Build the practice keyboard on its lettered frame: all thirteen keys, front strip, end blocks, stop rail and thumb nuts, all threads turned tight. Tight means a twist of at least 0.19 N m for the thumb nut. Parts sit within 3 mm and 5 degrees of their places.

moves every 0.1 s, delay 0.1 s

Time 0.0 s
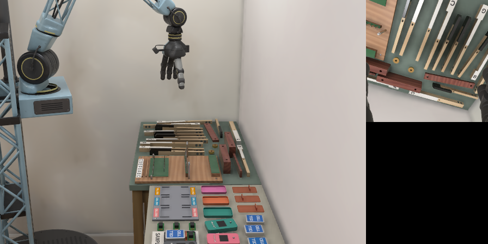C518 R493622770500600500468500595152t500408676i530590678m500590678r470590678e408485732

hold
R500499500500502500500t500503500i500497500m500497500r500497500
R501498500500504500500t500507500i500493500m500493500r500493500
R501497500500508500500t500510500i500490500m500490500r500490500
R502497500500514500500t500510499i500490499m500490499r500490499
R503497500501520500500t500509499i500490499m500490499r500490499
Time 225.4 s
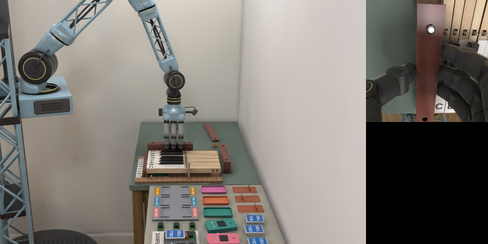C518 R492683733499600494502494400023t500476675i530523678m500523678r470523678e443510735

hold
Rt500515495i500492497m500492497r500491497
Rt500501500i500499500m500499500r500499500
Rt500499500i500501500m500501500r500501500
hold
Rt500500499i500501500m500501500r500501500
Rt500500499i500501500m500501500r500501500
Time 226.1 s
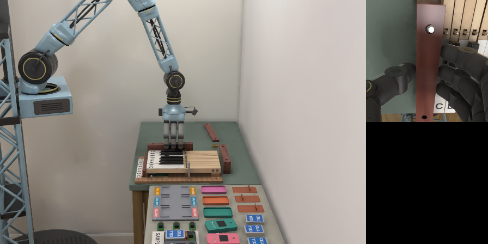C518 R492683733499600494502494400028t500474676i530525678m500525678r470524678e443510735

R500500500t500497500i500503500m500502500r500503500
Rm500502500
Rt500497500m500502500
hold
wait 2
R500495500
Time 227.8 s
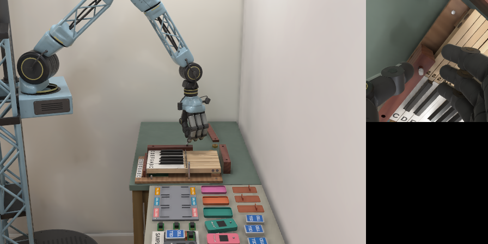C518 R514674734502600495561495421035t500470676i530527678m500528678r470527678e444512725

R544501501501464500500
R543502501500465500500e518527473
R541504501500466499500e518528475
R536506501501470499500
R531508501501474500500
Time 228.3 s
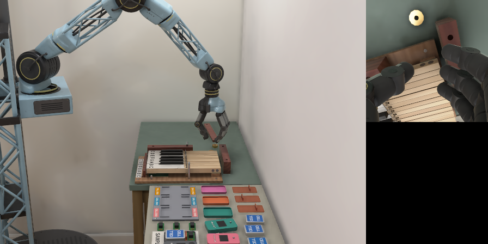C518 R536675734504600497596496473035t500470676i530527678m500528678r470527678e453525712

R525510501500479500500
R519511501500484499500
R511511501500491499500
R505510500500496499500
R502506500
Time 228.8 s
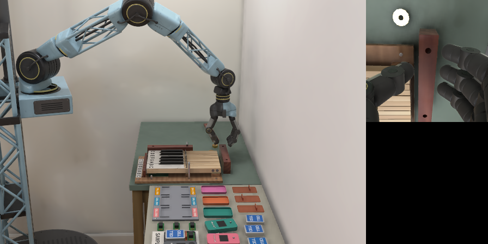C518 R546680735504600499600496502035t500470676i530527678m500528678r470527678e460537707

hold
R500500500500500500500
hold
hold
R500503500
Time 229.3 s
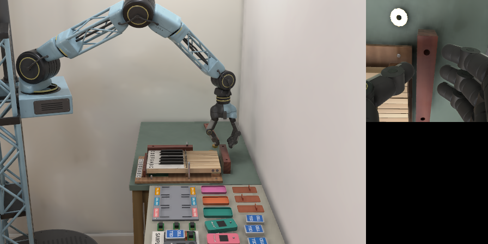C518 R547682735504600499600496503035t500470676i530527678m500528678r470527678e461538707

R500507500
R500513500
R500516500
R500514501
R500510501
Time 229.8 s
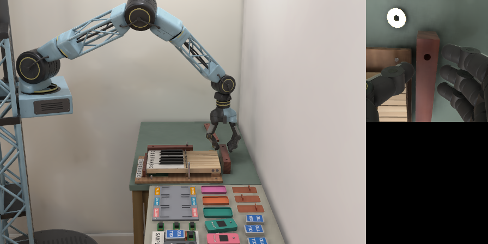C518 R547688735504600499600496503035t500470676i530527678m500528678r470527678e463542707

R499505500
hold
hold
Rt500501500i500498500m500498500r500498500
Rt500504500i500495500m500495500r500495500
Rm500495500r500495500
